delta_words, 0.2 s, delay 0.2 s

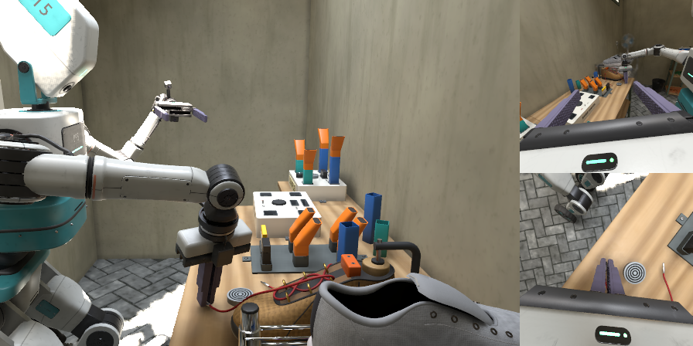R -104 408 682, -17 95 27, 84 0 53, 5. L -257 108 1340, 49 15 -86, -86 -7 -50, 128. Base. Camera 431, 0 22 98, 100 -1 0

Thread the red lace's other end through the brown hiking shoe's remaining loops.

R down 6 away 1 ccw 1 open 11 L right 0 B500500500
